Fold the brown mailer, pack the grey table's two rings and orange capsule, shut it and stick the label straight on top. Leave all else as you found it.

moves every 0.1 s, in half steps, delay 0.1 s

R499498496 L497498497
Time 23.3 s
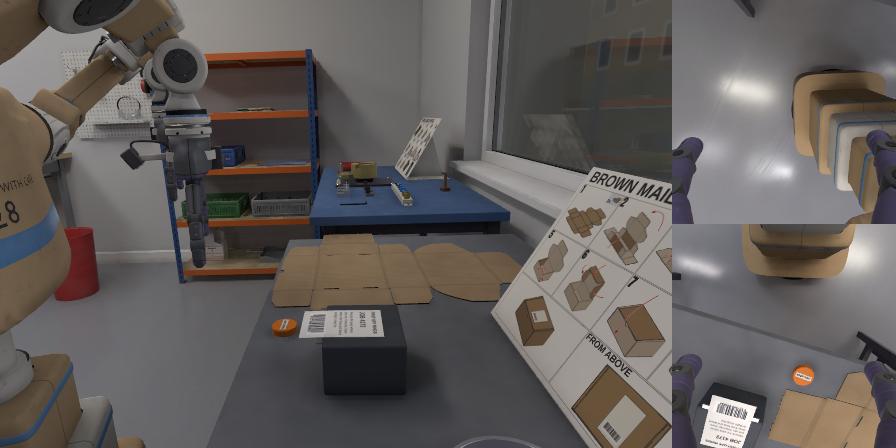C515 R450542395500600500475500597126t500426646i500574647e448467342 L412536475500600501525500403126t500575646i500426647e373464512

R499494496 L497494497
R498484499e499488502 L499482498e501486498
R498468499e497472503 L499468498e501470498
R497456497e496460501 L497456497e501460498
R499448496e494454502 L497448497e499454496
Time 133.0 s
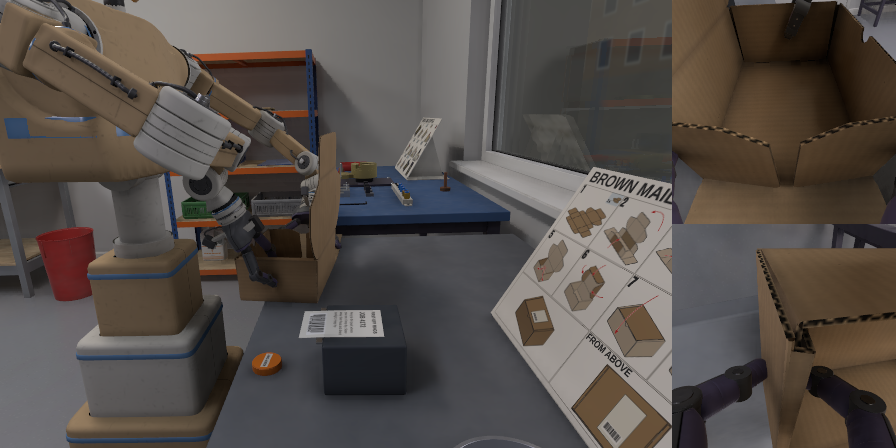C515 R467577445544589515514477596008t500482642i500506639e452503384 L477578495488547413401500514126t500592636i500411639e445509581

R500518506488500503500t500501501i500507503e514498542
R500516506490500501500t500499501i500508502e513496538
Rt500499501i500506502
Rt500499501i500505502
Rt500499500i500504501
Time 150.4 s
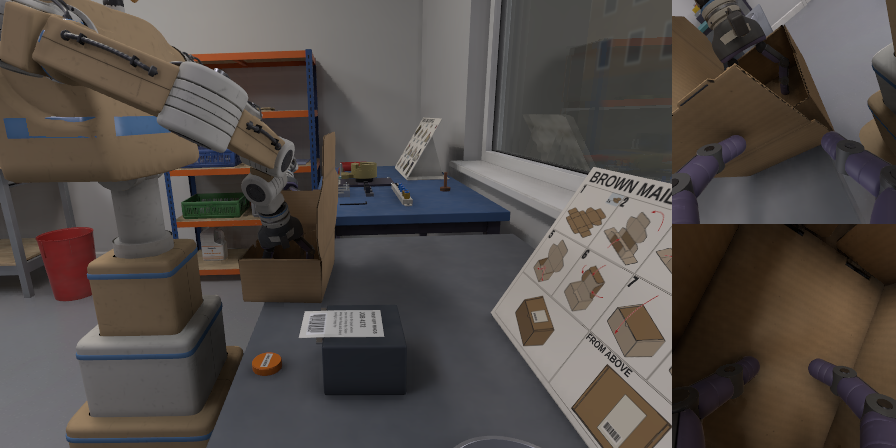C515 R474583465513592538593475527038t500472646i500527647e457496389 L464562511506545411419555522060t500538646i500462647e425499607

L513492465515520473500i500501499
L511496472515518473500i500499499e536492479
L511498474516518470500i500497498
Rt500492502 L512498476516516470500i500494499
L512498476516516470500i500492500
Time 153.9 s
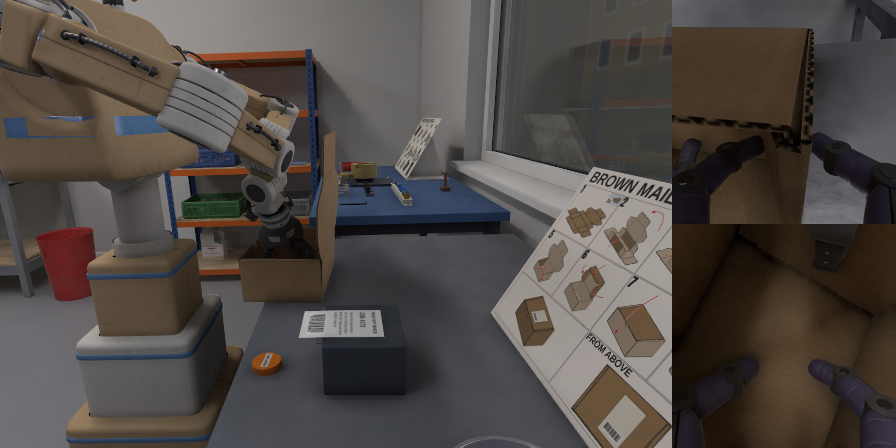C515 R474583465514591538593475527038t500472645i500527647e457496389 L474580494539590482511515598032t500526645i500478645e459500558

Lt500502501i500493502
Lt500503502i500490503
L498498501t500500501i500501501
L499498504t500489497i500519495
L500498508t500480493i500532487
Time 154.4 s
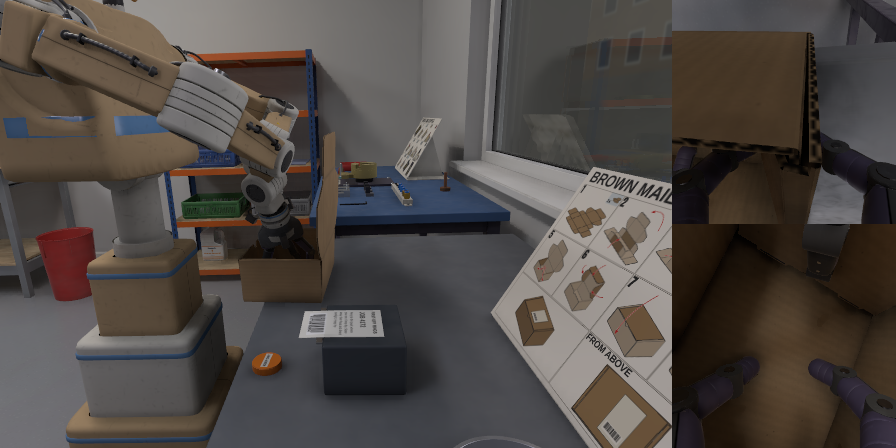C515 R474583465514591538593475527038t500472645i500527647e457496389 L474581494539590483511514598036t500526646i500474647e459501556

L501498510498500499500t500481492i500531485
L498496509t500487495i500521491
L499496511t500486494i500525488
L499496511500500500500t500484493i500529486
L501496512t500481492i500533483
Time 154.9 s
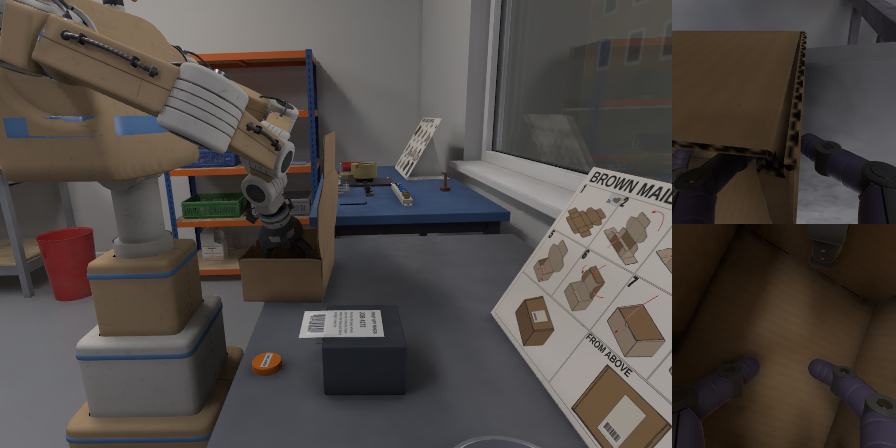C515 R474583465514591539593475526038t500473645i500527647e457496389 L474581495539590482511515598020t500519644i500482645e458501559

Rt500491503 L501496512498500501500t500480491i500534481
L500496515494500500500t500479490i500537480
L500494515489500499500t500480490i500536480e493492542
L499492511487500500500t500481491i500532482
L500492508485500500500t500482492i500528484
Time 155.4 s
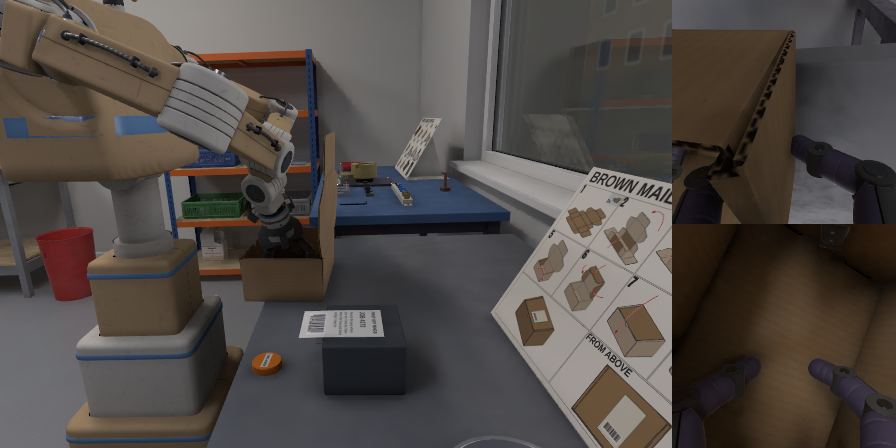C515 R474583466514591539593475526037t500473646i500527647e457496389 L475581497539589478511520597003t500511642i500492643e457500565

Rt500489503 L500490506485500498500t500483492i500529483
Rt500489502 L500490506485500498500i500530482
Li500531481
Li500531480
Rt500489502 L501494502508500498500
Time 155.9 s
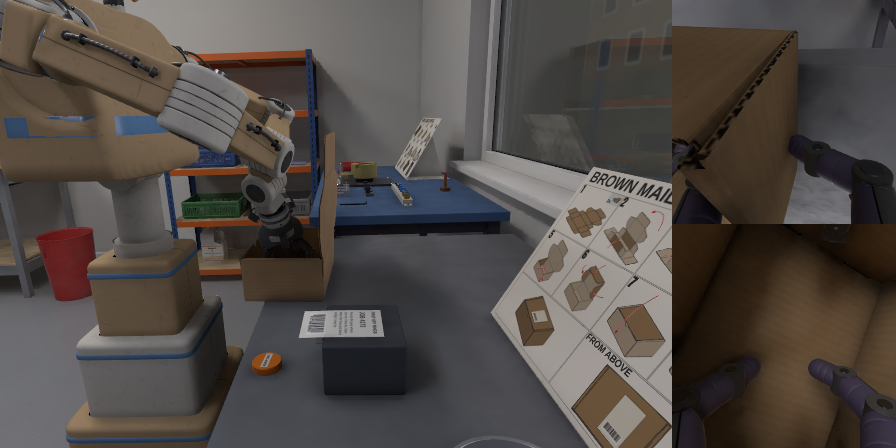C515 R474583466514591539593475526038t500473646i500527647e457496389 L474581498539587468511530595004t500510643i500490645e454501574

L500498500516500499500
L502500499521498500500
L502504499523498500500
L499506498524500497500
Rt500488503 L500508500522500498500
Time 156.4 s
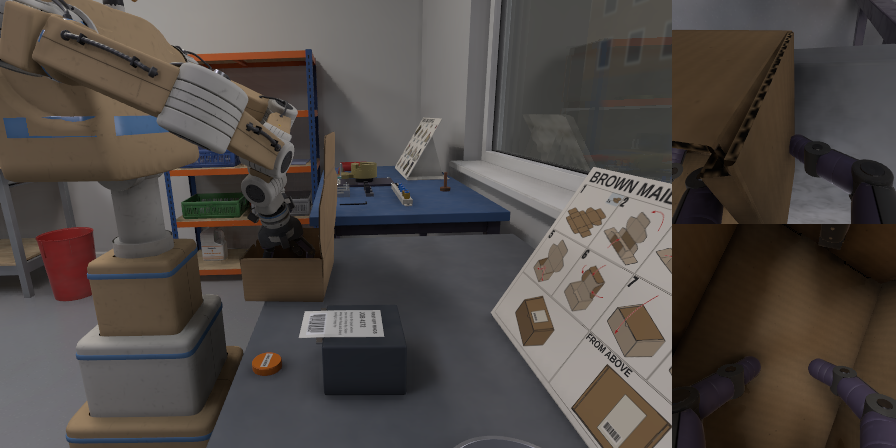C515 R474583466514591539593475526038t500473645i500527647e457496389 L475581497539590479511518598003t500510643i500491644e458501564

L500508500515500500500
Li500529482
Rt500488502
hold
R498510494t500487502 Lt500487493i500522488
